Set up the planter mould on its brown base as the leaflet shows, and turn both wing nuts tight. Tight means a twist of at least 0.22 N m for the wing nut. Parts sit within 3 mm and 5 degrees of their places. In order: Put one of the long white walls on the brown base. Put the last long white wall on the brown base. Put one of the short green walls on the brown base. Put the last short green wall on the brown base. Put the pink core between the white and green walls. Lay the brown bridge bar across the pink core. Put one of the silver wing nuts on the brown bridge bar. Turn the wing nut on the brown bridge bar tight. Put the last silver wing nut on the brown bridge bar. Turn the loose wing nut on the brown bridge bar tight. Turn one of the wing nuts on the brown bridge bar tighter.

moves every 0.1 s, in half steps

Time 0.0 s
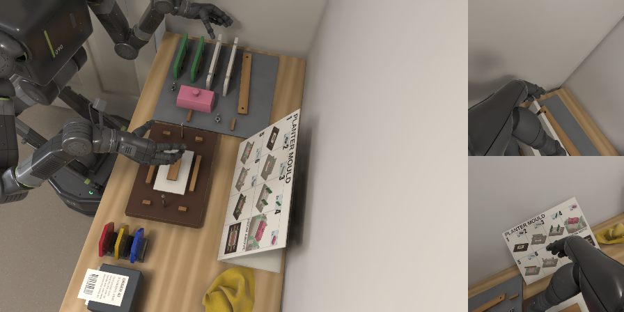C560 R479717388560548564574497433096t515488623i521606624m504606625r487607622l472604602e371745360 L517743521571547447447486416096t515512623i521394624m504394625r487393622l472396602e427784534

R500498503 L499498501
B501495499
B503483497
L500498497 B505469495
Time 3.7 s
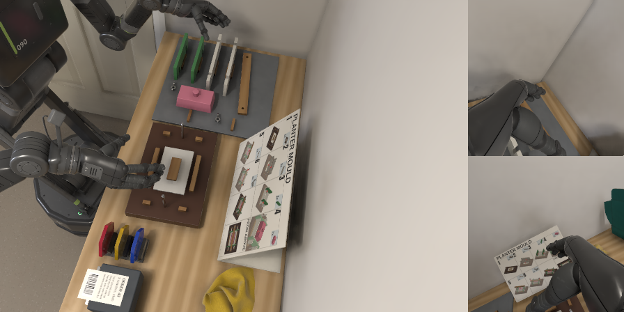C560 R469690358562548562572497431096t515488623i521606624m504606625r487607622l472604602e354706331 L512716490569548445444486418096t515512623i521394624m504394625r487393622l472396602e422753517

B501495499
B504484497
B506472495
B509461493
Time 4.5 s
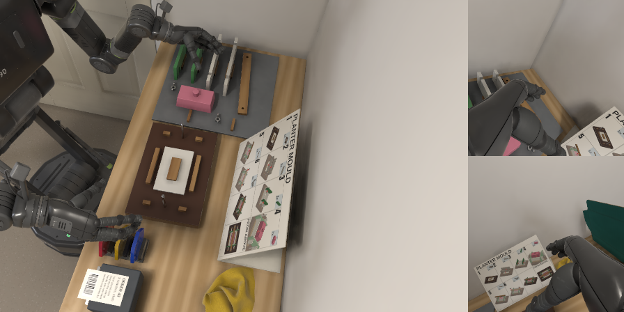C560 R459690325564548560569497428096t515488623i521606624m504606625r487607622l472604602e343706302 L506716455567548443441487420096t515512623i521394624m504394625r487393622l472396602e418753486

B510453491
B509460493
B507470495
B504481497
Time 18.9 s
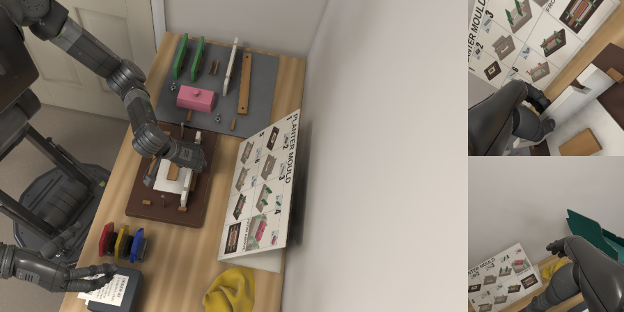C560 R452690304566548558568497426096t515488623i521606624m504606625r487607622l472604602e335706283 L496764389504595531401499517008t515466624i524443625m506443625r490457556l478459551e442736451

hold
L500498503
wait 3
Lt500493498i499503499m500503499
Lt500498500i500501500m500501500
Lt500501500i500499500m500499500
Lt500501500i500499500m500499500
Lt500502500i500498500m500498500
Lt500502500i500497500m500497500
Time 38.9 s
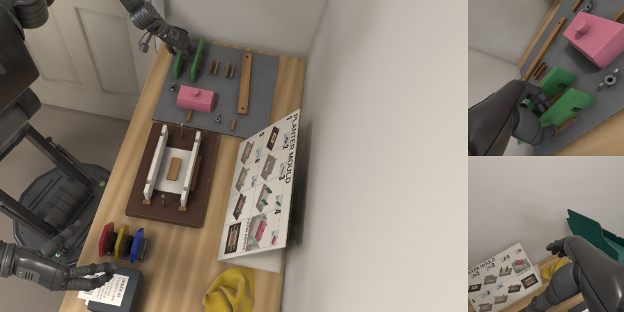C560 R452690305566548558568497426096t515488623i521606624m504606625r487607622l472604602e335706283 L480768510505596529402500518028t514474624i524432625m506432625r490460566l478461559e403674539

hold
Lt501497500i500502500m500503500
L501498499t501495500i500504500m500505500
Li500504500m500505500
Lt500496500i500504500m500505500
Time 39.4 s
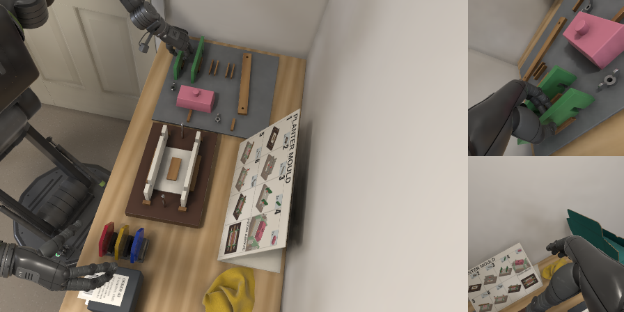C560 R452690304566548558568497426096t515488623i521606624m504606625r487607622l472604602e335706283 L480768510505596529402500518021t515471624i524434625m506436625r490460566l478461559e403674539

Lt500496500i500504500m500505500
Li500504500m500505500
Lt500496500i500504500m500504500
Lt500496500i500505500m500503500
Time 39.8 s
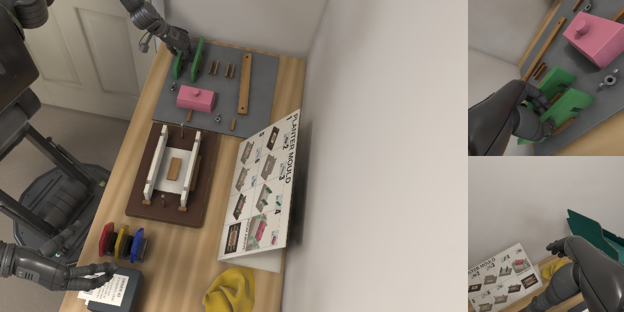C560 R452690304566548558568497426096t515488623i521606624m504606625r487607622l472604602e335706283 L480768510505596529402500518012t515467624i524440625m506441626r490460566l478461559e403674539

Lt500499499i499500500m500501499
Lt500495498i499501499m500503498r500500499l501500499
Lt501491497i499502499m499505498r500500497l501499497
Lt501489497i500504499m499506498
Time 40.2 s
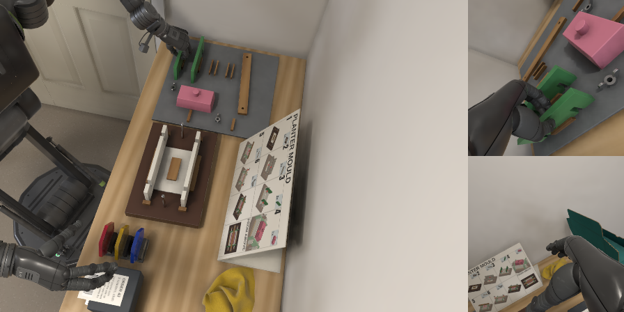C560 R452690305566548558568497426096t515488623i521606624m504606625r487607622l472604602e335706283 L480768510505596529402500518009t515465624i523441625m506442625r490460564l479461557e403674539

Lr500500497l501500497
Li499504499m500507497r500500497l501500498
L499492499l500500498
L500480497r500500497l500500498
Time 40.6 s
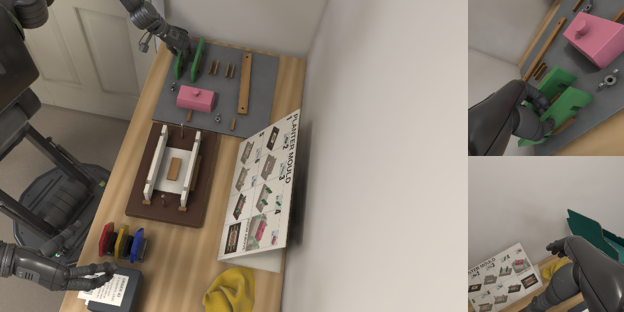C560 R452690305566548558568497426096t515488623i521606624m504606625r487607622l472604602e335706283 L480767510505596529402500518008t516465624i523442625m506443625r490460561l479460555e403674539

L500464492500502500500
L499446479500506500500t500490497r500499497l500499498
L497434459500512500500
L496428438500520500500e483490502
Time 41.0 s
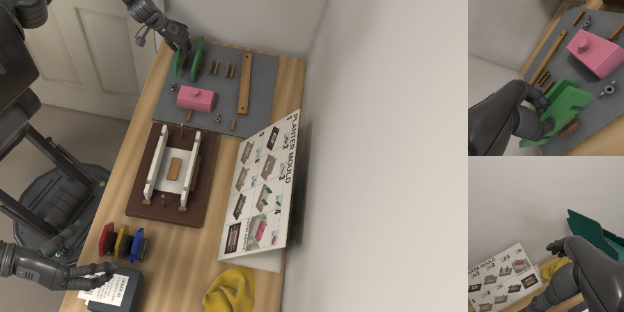C560 R452689305566548558568497426096t515488623i521606624m504606625r487607622l472604602e335706283 L480757504507596528403500524008t516465624i523442625m506443625r490459558l478459552e399671539

L495430419500524500500r500499499l500499499
L497436407500528500500
L496442397500532500500
L496446397500534500500r500499499l500499499
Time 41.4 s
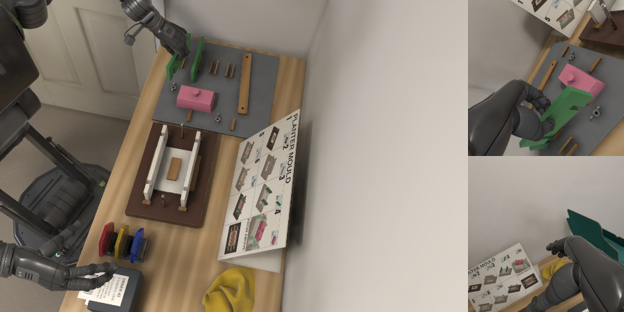C560 R452690304566548558568497426096t515488623i521606624m504606625r487607622l472604602e335706283 L479744486512596526410500543008t516465624i523442625m506443625r490459557l478459552e401670539

L496448397500534500500
L495450395500534500500
L493454394500534500500
L493456394500534500500
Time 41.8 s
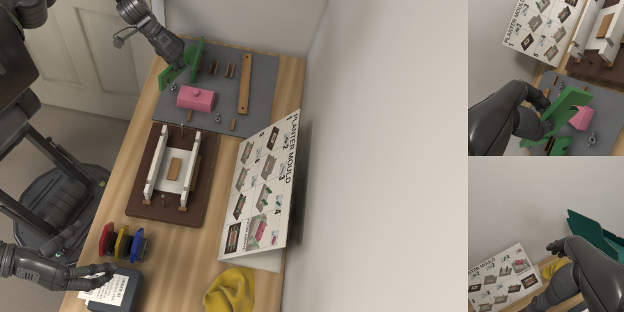C560 R452690304566548558568497426096t515488623i521606624m504606625r487607622l472604602e335706283 L478735465518596523423500563008t516465624i523442625m506443625r490458556l478458551e410672536

L496460391500536500500
L496466391500536500500
L495472389500536500500
L493478388500536500500
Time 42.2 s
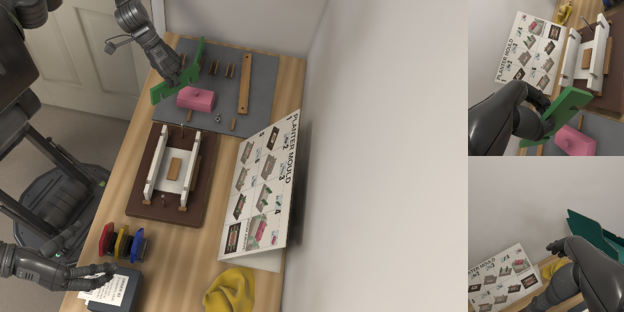C560 R452690304566548558568497426096t515488623i521606624m504606625r487607622l472604602e335706283 L477729442523596518441499581008t516465624i523442625m506443625r490458556l478458551e426676530

L495484387499536501500e588520442
L495488387497536500500e584516432
L495494387499536499500e580512430
L493502388500536500500e576512423
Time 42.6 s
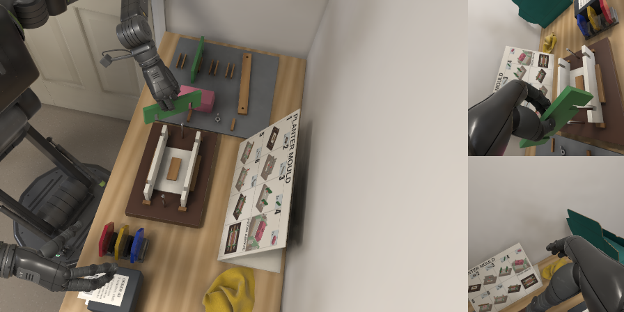C560 R452690304566548558568497426096t515488623i521606624m504606625r487607622l472604602e335706283 L477727422526596512460500592008t516465624i523441625m506443625r490458556l478458551e444680517

L492508387500538500500
L493512388499536499500
L493518388499536499500
L495520389499536499500
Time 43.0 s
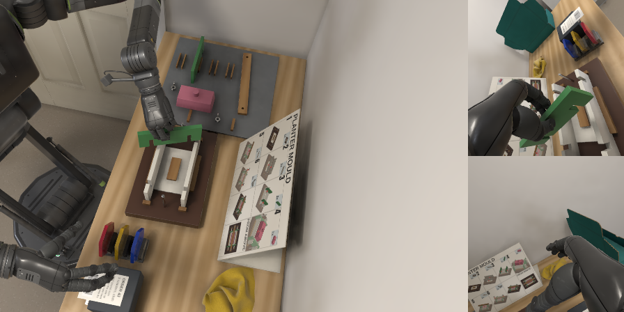C560 R452690304565548558568497426096t515488623i521606624m504606625r487607622l472604602e335706283 L476731396528596504487499599008t516465624i523441625m506443625r490458556l478458551e457683499

L493524394497536500500
L492528398497536500500e534514410
L493528411499530499500t499491497r499499499
L495528428499524499500
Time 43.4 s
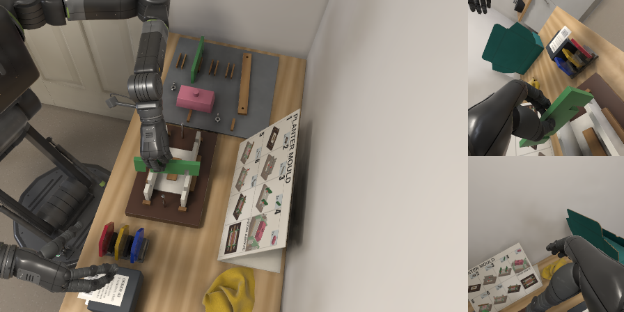C560 R452690304565548558568497426096t515488623i521606624m504606625r487607622l472604602e335706283 L475737376529596497510500599008t516465624i523441625m506443625r490457556l478458551e464687481

L497526453499516499500
L498522477
L499512493497504500500
hold
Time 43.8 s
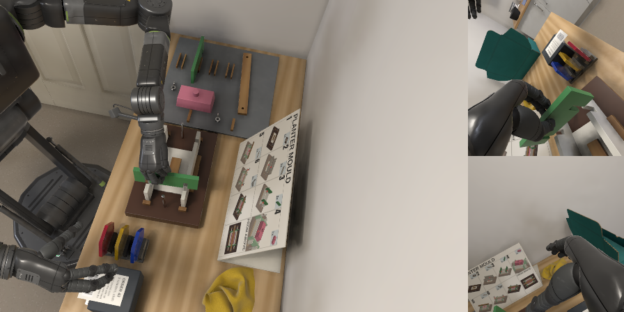C560 R452690304566548558568497426096t515488623i521606624m504606625r487607622l472604602e335706283 L475741371528596495516500599008t515465624i523442625m506443625r489457556l478458551e465689474

L500498503500500500500
hold
hold
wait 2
L498496504
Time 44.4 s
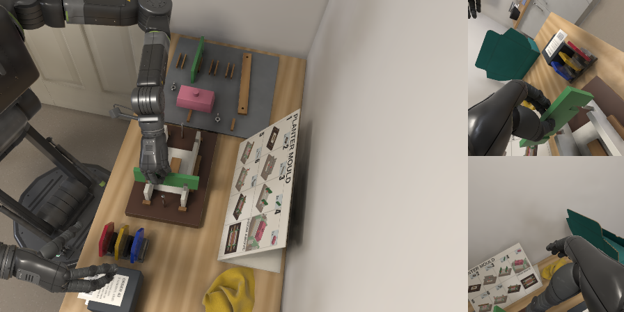C560 R452690304565548558568497426096t515488623i521606624m504606625r487607622l472604602e335706283 L475741371528596495516500599008t515465624i523442625m506443625r489457556l478458551e466689474

L497496506
L497496506
hold
hold
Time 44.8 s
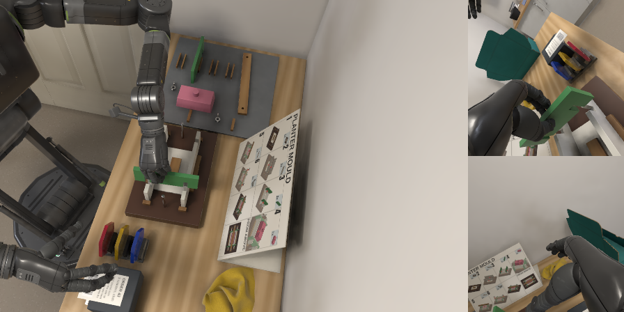C560 R452690304565548558568497426096t515488623i521606624m504606625r487607622l472604602e335706283 L475741371528596495516500599008t515465624i523442625m506443625r489457556l478458551e465689475

L497502503500504497500
L496508504499506496500
L494514505497508494500
L494520505496508493500
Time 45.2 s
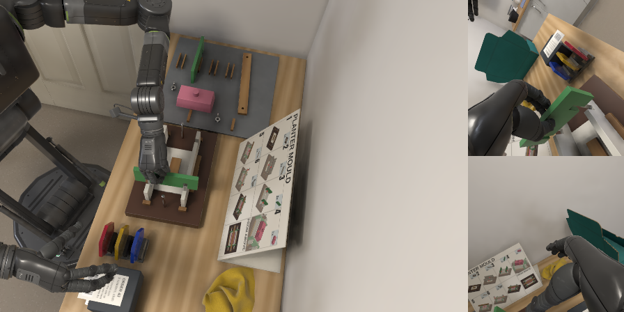C560 R452690304565548558568497426096t515488623i521606624m504606625r487607622l472604602e335706283 L474743372530595494519500598008t515465624i523442625m506443625r489457556l478458551e465690476

L496524504497506494500
L497526503
L499528501
L499526501
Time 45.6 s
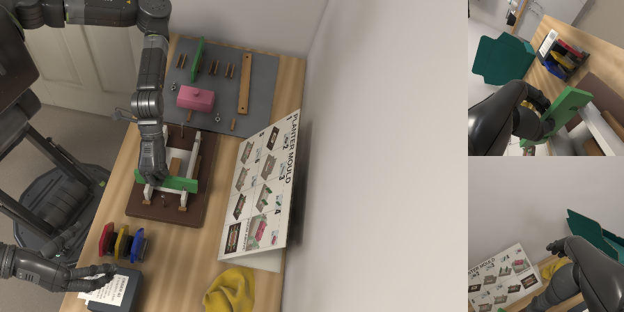C560 R452690304565548558568497426096t515488623i521606624m504606625r487607622l472604602e335706283 L474748372532594492522501598008t515465624i523442625m506443625r489457556l478458551e464693476

L499520501
L497516503
hold
hold
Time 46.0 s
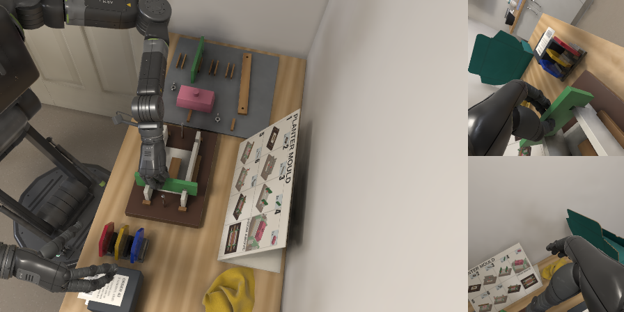C560 R452690304565548558568497426096t515488623i521606624m504606625r487607622l472604602e335706283 L474752372532594492522501598008t515465624i523442625m506443625r489457556l478458551e464695476

hold
hold
L500500500
L500502500
L500504500
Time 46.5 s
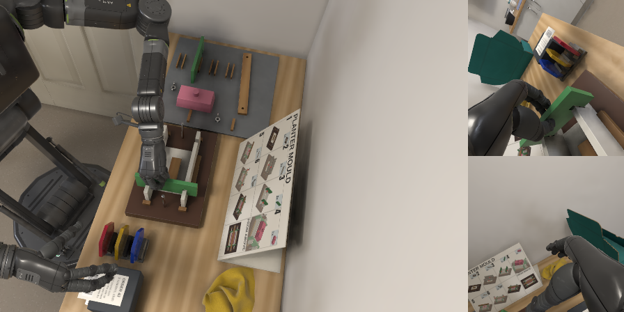C560 R452690304565548558568497426096t515488623i521606624m504606625r487607622l472604602e335706283 L474753372532594492522501598008t515465624i523442625m506443625r489457556l478458551e464695476

L499506501
L499508501
L500508503
L500508503
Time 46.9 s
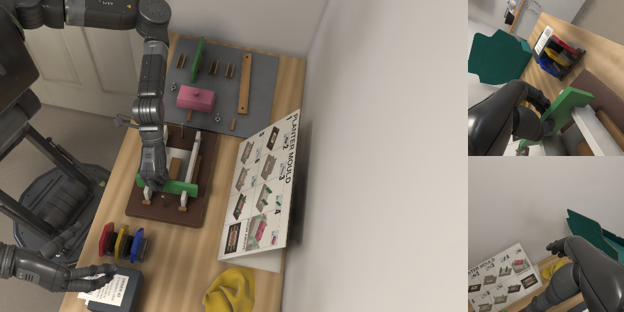C560 R452690304566548558568497426096t515488623i521606624m504606625r487607622l472604602e335706283 L474755372532594492522501598008t515465624i523442625m506443625r489457556l478458551e464696476

L499510501
L499508501
L499508501
L497508503
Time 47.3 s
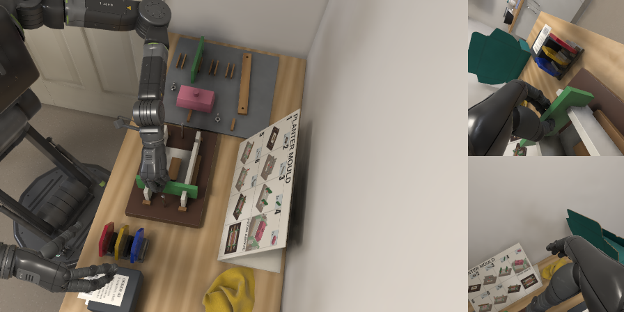C560 R452690304565548558568497426096t515488623i521606624m504606625r487607622l472604602e335706283 L474757372532594492522501598008t515465624i523442625m506443625r489457556l478458551e464697475

L497508503
L499508501
L500508503t499491497i500505498
L500508503
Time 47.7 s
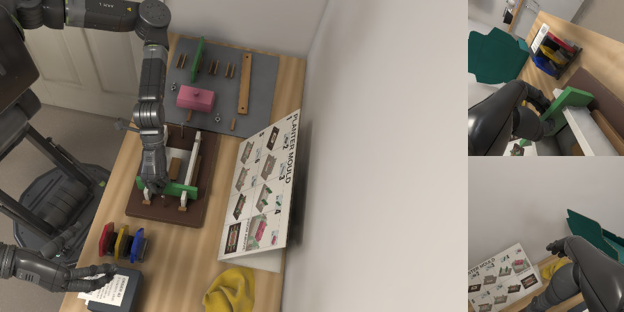C560 R452690304565548558568497426096t515488623i521606624m504606625r487607622l472604602e335706283 L474759372532594492522501598008t515465624i523442625m506443625r489457556l478458551e463699475

L499506501
L499508501
L499508501
L499508501
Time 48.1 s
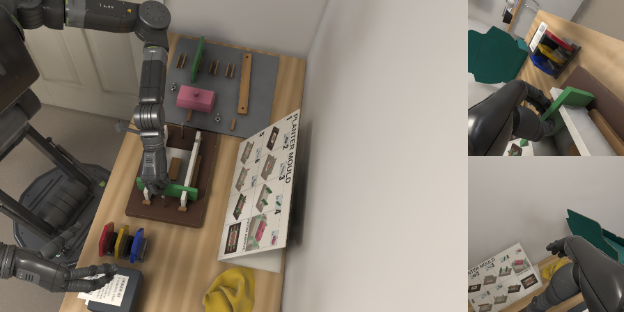C560 R452690304565548558568497426096t515488623i521606624m504606625r487607622l472604602e335706283 L474761372532594492522501598008t515465624i524442625m506443625r489457556l478458551e463700475

L497508503
L497506503
L499504501
hold
L500502503503500500500
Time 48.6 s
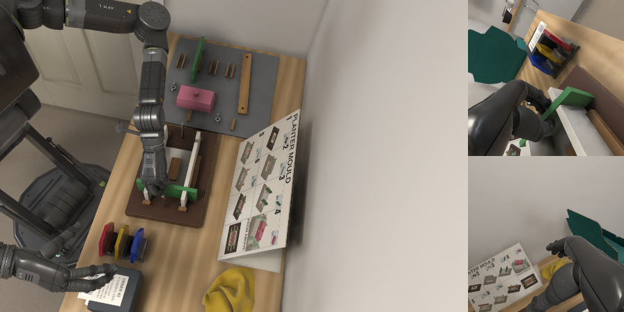C560 R452690304566548558568497426096t515488623i521606624m504606625r487607622l472604602e335706283 L474763372533594492522501598008t515465624i524442625m506443625r489457556l478458551e463701475

hold
hold
L499498501500500500500
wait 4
L499498501
hold
hold
Lt500491498i499503499m500505498
Lt500496499i500502499m500502499
Lt500500499i501500500m499500500
Lt500501500i500499500m500499500
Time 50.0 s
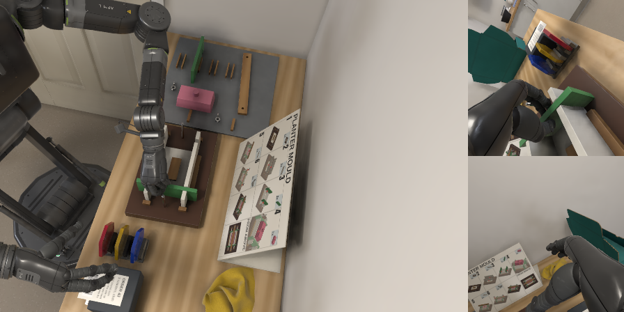C560 R452690304565548558568497426096t515488623i521606624m504606625r487607622l472604602e335706283 L474762371532594493522500598010t515467624i524442625m506443625r489457556l478458551e463700474

Lt500501500i500498500m500498500
Lt500502500i500497500m500497500
Lt500503500i500496500m500496500
Lt500505500i500495501m500493500r500501502l500500502
Li500496501r500502506l501502505
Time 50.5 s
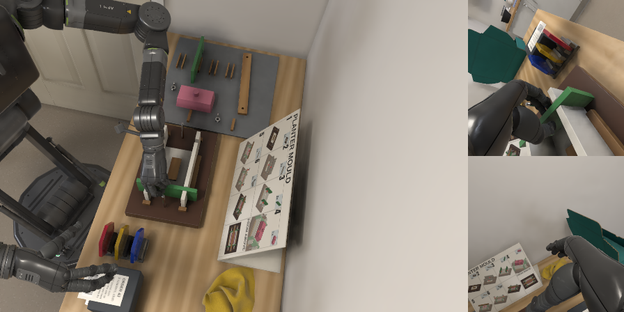C560 R452690304566548558568497426096t515488623i521606624m504606625r487607622l472604602e335706283 L474762371532594493522500598018t515471624i524437625m506438625r489458556l478458551e463700474

Lt500502500i500497500r500501505l501503506
Li500498500l501501503
L500492503r501502503l500500502
L500482503r501502504l500500502
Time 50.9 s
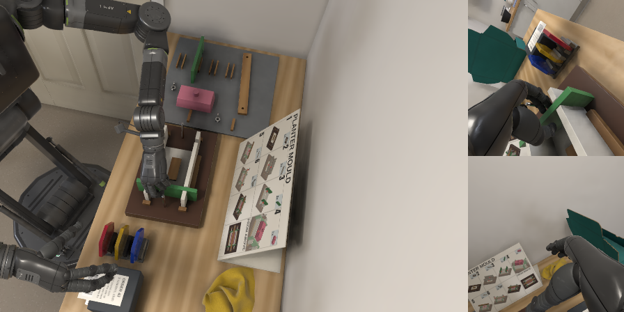C560 R452690304565548558568497426096t515488623i521606624m504606625r487607622l472604602e335706283 L474762372532594493522500598024t515473624i524434625m506434625r490459562l478460556e463700474

L500460506
L500440508t500501500i500499500m500499500
L502428523497494503500t500502500i500498500m500498500r500499501l501501502
L506434544496488504500
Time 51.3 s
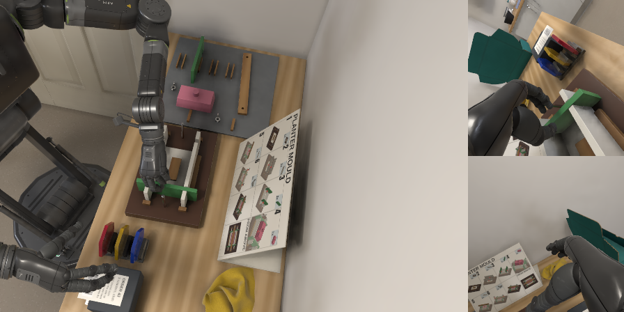C560 R452690304566548558568497426096t515488623i521606624m504606625r487607622l472604602e335706283 L474752373532594493521501598026t515473624i524433625m506433625r491461565l478460559e464696477

L511450570491480505500
L514474594488474508500
L518490609487468510500
L519498617488466508500
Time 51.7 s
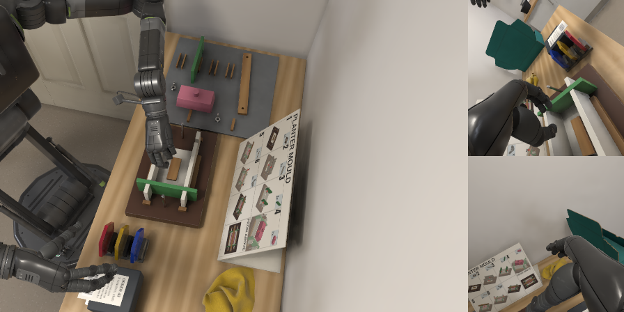C560 R452690304565548558568497426096t515488623i521606624m504606625r487607622l472604602e335706283 L477746390529595491503509600028t515475624i524432625m506432625r491460566l479461560e457693496

L519502617491464508500
L518504618491462508500
L516502614491464505500
L516502617493464504500
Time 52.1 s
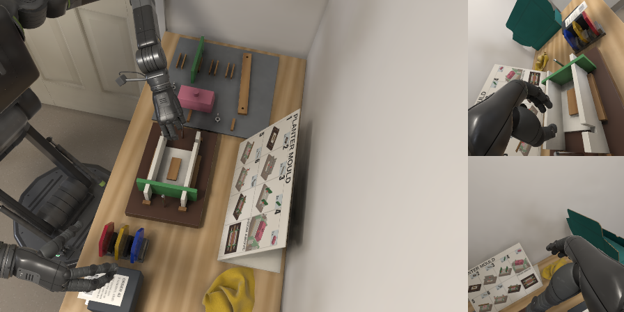C560 R452690304565548558568497426096t515488623i521606624m504606625r487607622l472604602e335706283 L481746414526596491477515596028t515475624i524432625m506432625r491460566l479461560e444688515

L518504615496462504500
L518506615497460503500
L518506615497460503500
L518506612499462501500
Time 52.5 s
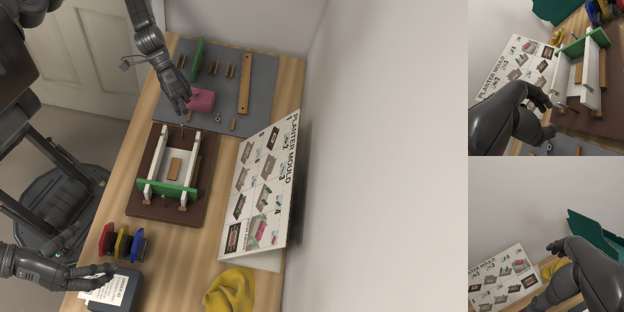C560 R452690304565548558568497426096t515488623i521606624m504606625r487607622l472604602e335706283 L484748437526596495452517586028t515475624i524432625m506432625r491460566l479461560e430679528

L519508614500462500500
L518508612503460500500e444468531
L518510612504460502500
L521508610504460502500
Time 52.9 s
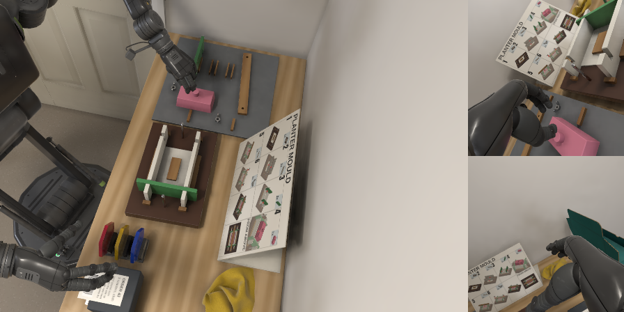C560 R452690304566548558568497426096t515488623i521606624m504606625r487607622l472604602e335706283 L488749460526596503431517570028t515475624i524432625m506432625r491460566l479461560e419672534

L518512609507460502500
L518510604510460502500
L518510601510460505500
L520510597511462506500
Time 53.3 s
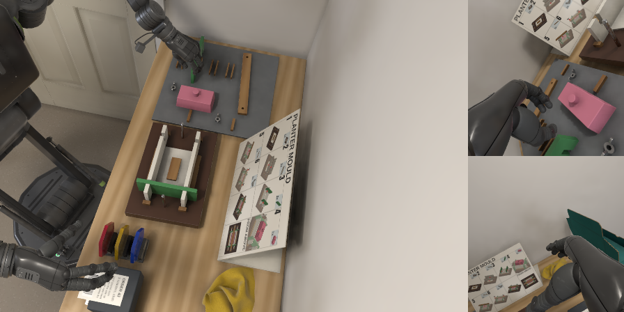C560 R452690304566548558568497426096t515488623i521606624m504606625r487607622l472604602e335706283 L491752479523596513416513552028t515475624i524432625m506432625r491460566l479461560e412669536

L518512593511464509500
L519512590512464510500
L516516578512468510500
L512518563510474507500
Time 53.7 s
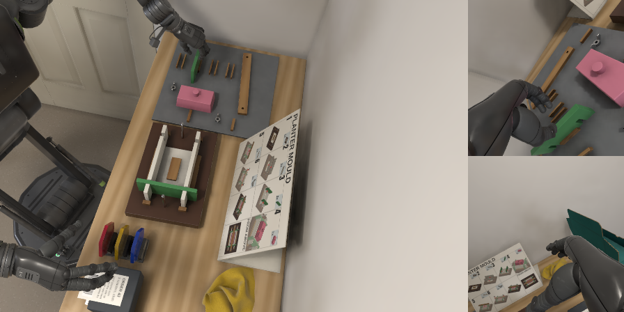C560 R452690304566548558568497426096t515488623i521606624m504606625r487607622l472604602e335706283 L495755501510596526404503527028t515475624i524432625m506432625r491460566l479461560e412668536

L509520541507482504500
L505518523506490503500
L501512510
L500504503503498500500
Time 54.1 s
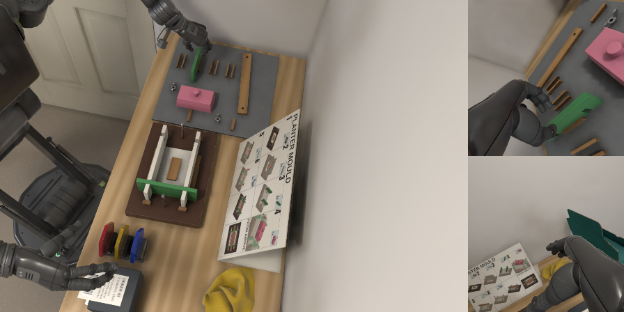C560 R452690304566548558568497426096t515488623i521606624m504606625r487607622l472604602e335706283 L496759507505595530402500519028t515475624i524432625m506432625r491460566l479461560e415669535

hold
hold
hold
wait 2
L500498494
